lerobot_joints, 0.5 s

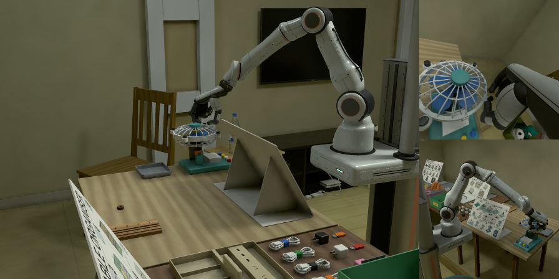R joints 53 22 104 40 25 -58, 524 -465 176, 12 7 -99, 79 -62 5, 14, tips 24 42 154, 24 92 156, 9 62 104, -14 57 93, -31 56 83. Torso joints 583. Base. Camera 1097 1403 631, -29 -92 -26, -95 31 -1
{"j1.pos": 53.0, "j2.pos": 22.0, "j3.pos": 104.4, "j4.pos": 39.7, "j5.pos": 25.4, "j6.pos": -57.6, "grip.pos": 10, "thumb_x.pos": 23.7, "thumb_y.pos": 41.8, "thumb_z.pos": 154.2, "index_x.pos": 24.4, "index_y.pos": 91.7, "index_z.pos": 156.3, "middle_x.pos": 9.2, "middle_y.pos": 61.5, "middle_z.pos": 104.3, "ring_x.pos": -14.0, "ring_y.pos": 57.2, "ring_z.pos": 92.7, "little_x.pos": -30.6, "little_y.pos": 55.6, "little_z.pos": 83.4, "t1.pos": 583.4, "forward.pos": 0.0, "left.pos": 0.0, "turn_left.pos": 0.0}

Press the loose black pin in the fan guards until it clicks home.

{"j1.pos": 53.0, "j2.pos": 20.8, "j3.pos": 103.6, "j4.pos": 36.0, "j5.pos": 27.0, "j6.pos": -54.5, "grip.pos": 10, "thumb_x.pos": 24.7, "thumb_y.pos": 41.8, "thumb_z.pos": 154.2, "index_x.pos": 25.0, "index_y.pos": 91.0, "index_z.pos": 156.5, "middle_x.pos": 9.2, "middle_y.pos": 61.9, "middle_z.pos": 105.5, "ring_x.pos": -14.0, "ring_y.pos": 57.1, "ring_z.pos": 93.4, "little_x.pos": -30.2, "little_y.pos": 55.7, "little_z.pos": 83.9, "t1.pos": 583.4, "forward.pos": 0.0, "left.pos": 0.2, "turn_left.pos": 0.0}
